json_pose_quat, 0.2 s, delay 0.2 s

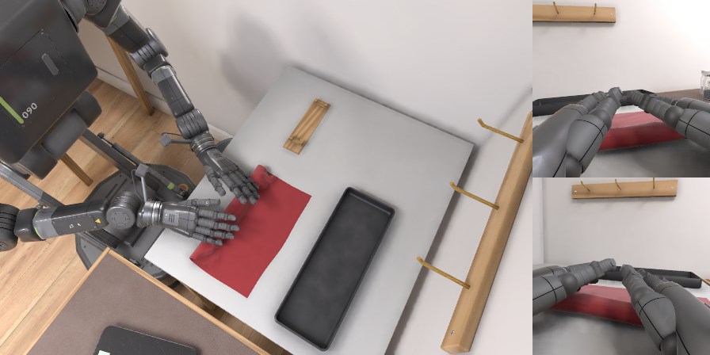R 424 35 -8, 46 62 -64, 86 -12 50, 30, tips 55 104 74, 27 144 97, 4 153 102, -18 145 98, -40 124 84. L 425 56 -2, 40 -66 -64, -86 -2 -51, 30, tips 55 -104 74, 27 -144 97, 4 -153 102, -18 -145 98, -38 -125 83. Base. Camera 741 -219 908, -24 38 -89, 88 48 -3
{"right": {"position": [0.424, 0.035, -0.008], "rotation": [0.050, -0.617, -0.661, -0.423], "gripper": 0.030, "thumb": [0.055, 0.104, 0.074], "index": [0.027, 0.144, 0.097], "middle": [0.004, 0.153, 0.102], "ring": [-0.018, 0.145, 0.098], "little": [-0.040, 0.124, 0.084]}, "left": {"position": [0.425, 0.056, -0.002], "rotation": [0.064, 0.581, -0.695, 0.418], "gripper": 0.030, "thumb": [0.055, -0.104, 0.074], "index": [0.027, -0.144, 0.097], "middle": [0.004, -0.153, 0.102], "ring": [-0.018, -0.145, 0.098], "little": [-0.038, -0.125, 0.083]}, "base": [0.000, 0.000, 0.000]}

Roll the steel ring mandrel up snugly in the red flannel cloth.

{"right": {"position": [0.443, 0.033, -0.013], "rotation": [0.051, -0.619, -0.661, -0.422], "gripper": 0.029, "ring": [-0.017, 0.144, 0.098], "little": [-0.040, 0.123, 0.085]}, "left": {"position": [0.446, 0.055, -0.005], "rotation": [0.071, 0.583, -0.693, 0.417], "gripper": 0.029, "thumb": [0.056, -0.104, 0.074], "little": [-0.041, -0.121, 0.086]}}
